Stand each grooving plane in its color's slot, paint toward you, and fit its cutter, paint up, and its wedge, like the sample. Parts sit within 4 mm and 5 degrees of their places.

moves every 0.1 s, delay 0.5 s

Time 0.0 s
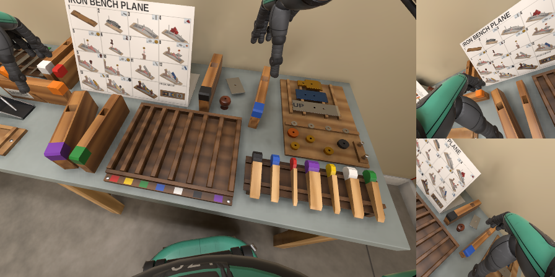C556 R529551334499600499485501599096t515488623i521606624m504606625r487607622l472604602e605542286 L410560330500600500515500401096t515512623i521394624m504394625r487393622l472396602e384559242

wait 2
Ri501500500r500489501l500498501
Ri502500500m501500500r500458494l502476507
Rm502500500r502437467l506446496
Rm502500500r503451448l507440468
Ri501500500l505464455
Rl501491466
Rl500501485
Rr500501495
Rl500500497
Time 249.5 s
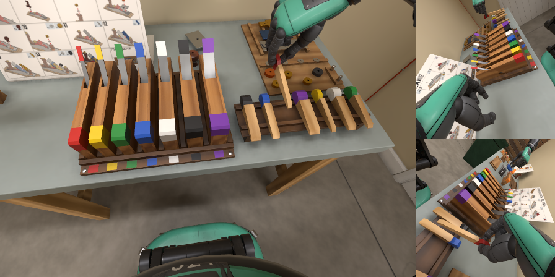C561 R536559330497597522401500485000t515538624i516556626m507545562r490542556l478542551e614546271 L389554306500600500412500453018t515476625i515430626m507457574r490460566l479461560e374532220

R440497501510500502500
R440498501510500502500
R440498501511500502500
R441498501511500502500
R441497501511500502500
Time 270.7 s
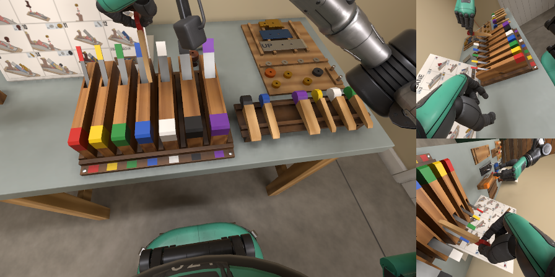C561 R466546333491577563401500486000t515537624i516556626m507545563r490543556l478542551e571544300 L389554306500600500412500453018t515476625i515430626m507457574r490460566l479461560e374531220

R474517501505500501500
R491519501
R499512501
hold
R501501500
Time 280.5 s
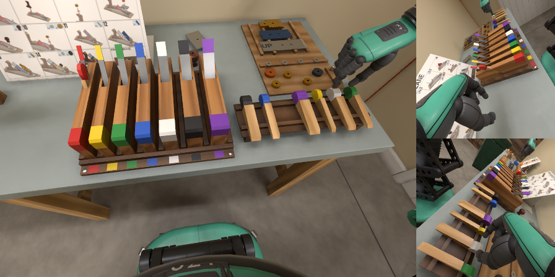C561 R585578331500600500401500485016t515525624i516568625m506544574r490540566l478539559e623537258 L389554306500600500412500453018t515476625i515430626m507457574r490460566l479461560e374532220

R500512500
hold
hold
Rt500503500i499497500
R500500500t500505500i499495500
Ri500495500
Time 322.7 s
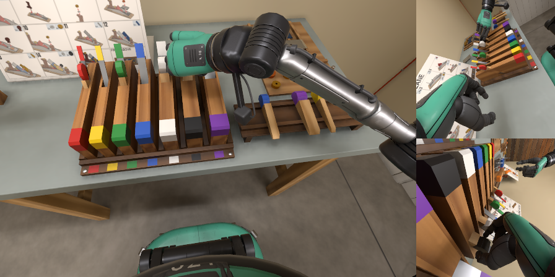C561 R489571335488565575401498486018t515523625i515570626m507543569r490541560l478540554e594564281 L389554306500600500412500453018t515476625i515430626m507457574r490460566l479461560e374532220

R507464494484500498500t500501500
R519471497480500497500
R532487497479500496500i500499500
R543500496479500496500
R549507496479500497500t500501500i500498500
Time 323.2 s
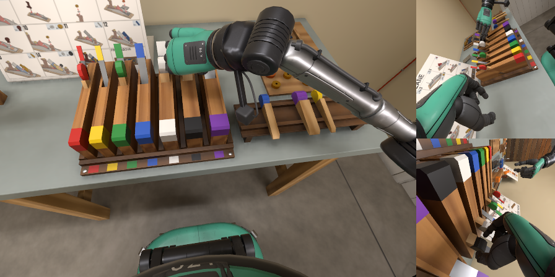C561 R489568333488566574401498486019t515523625i515570626m506544574r490540566l479539560e594563281 L389554306500600500412500453018t515476625i515430626m507457574r490460566l479461560e374532220

R551510496479500497500
R551512496479499496500t500502500
R550512496479499496500
R550513496479500496500i500499500
R547519496480500497500
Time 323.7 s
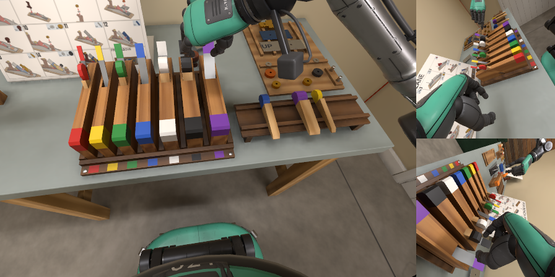C561 R501559329492586550401499486018t515524625i515570626m506544574r490540566l479539560e597555284 L389555306500600500412500453018t515476625i515430626m507457574r490460566l479461560e374532220

R541525497482500497500
R526530498488500498500
R511528499
R502518500
hold
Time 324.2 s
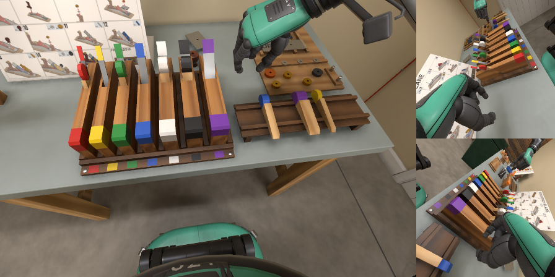C561 R526565326497598517401499485015t515526625i515568626m506544574r490540566l479539560e609551276 L389554306500600500412500453018t515476625i515430626m507457574r490460566l479461560e374532220

hold
hold
R501510499
R502519499
R502523500
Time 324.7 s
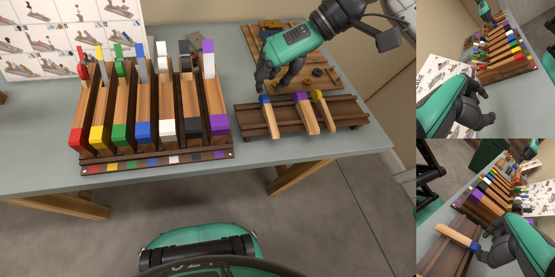C561 R538577325499600500401499485015t515526625i515568626m506544574r490540566l479539560e612552270 L389554306500600500412500453018t515476625i515430626m507457574r490460566l479461560e373532220

R501519500
R500512500
hold
R500500500
Rt500504500i500496500
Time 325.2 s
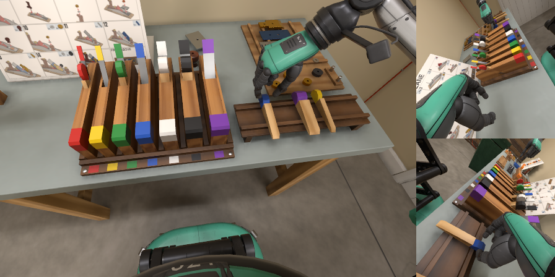C561 R538582325500600500401500485015t515526625i515568626m506544574r490540566l479539560e613553269 L389554306500600500412500453018t515476625i515430626m507457574r490460566l479461560e374532220

Rt500506500i500493500
Ri500493500
Rt499506500i500494500
Rt500504499i501495499
Rt501510497i502489496m500500497r500500498l500500498
Rt501513495i502486494r500500497
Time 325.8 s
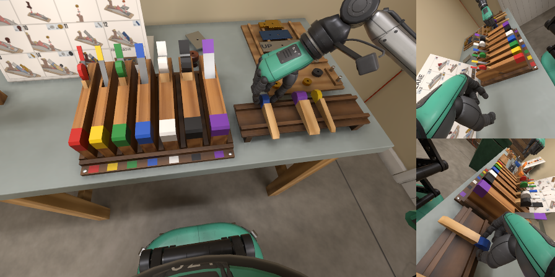C561 R538586325500600500401500485013t515527625i515567626m506544574r490540566l479539560e613554268 L389554306500600500412500453018t515476625i515430626m507457574r490460566l479461560e374532220

Rt501514495m500500497l501500497
Rt501515495i502486495m500500497r500500497
Rm500500497r500500497l501501497
Rt502515495m500500497
Rm500500497r500500497l500500498
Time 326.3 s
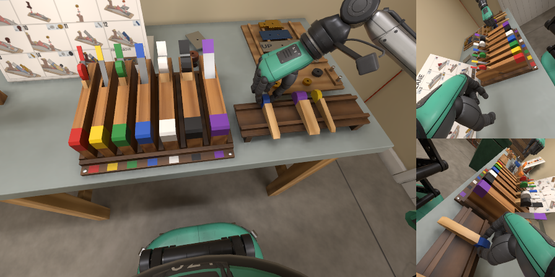C561 R538586325500600500401500486005t515532625i516560626m506544574r490540566l479539559e613554268 L389554306500600500412500453018t515476625i515430626m507457574r490460566l479461560e374532220

R500494500m500500497l500500498
R500485500m500500497r499500497l500500498
R496471501503500500500
R489459504508500501500m500500497r500501498l500501498
R483451506512500502500e496489513
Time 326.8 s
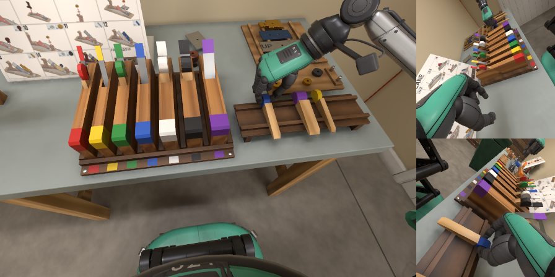C561 R538586325500600500401500486004t515532624i516560625m506544569r491540561l479540555e613554268 L389554306500600500412500453018t515476625i515430626m507457574r490460566l479461560e374532220

R480449507514500502500
R475450507516500502500r499501499l500501499
R468455508517500503500
R460464508517500503500
R452475508517500503500r500502500
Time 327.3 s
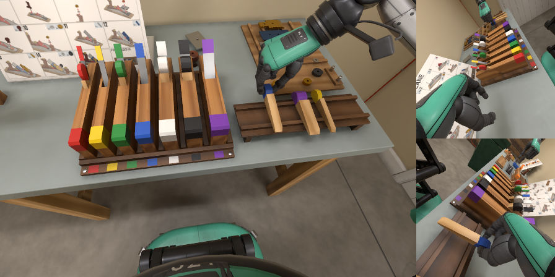C561 R536576326499600505401500486004t515533624i516560625m506545565r490540557l479540552e612552270 L389554306500600500412500453018t515476625i515430626m507457574r490460566l479461560e373532220

R446484507516500502500
R444491506516500502500
R443494506516500503500
R442495506516499503500
R442495506515499503500
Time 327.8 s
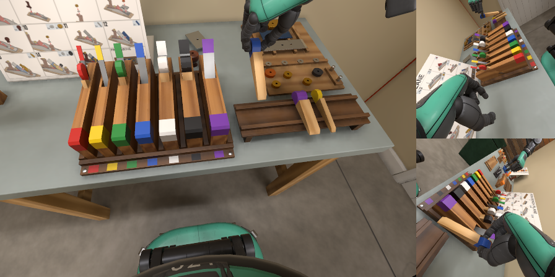C561 R522553331495595532401500486004t515533624i516560625m506545563r490542556l478542551e606548280 L389554306500600500412500453018t515476625i515430626m507457574r490460566l479461560e373532220

R442496506515500503500
R443498506516500503500
R444500506516500502500
R456507504512500502500
R475516502507500502500
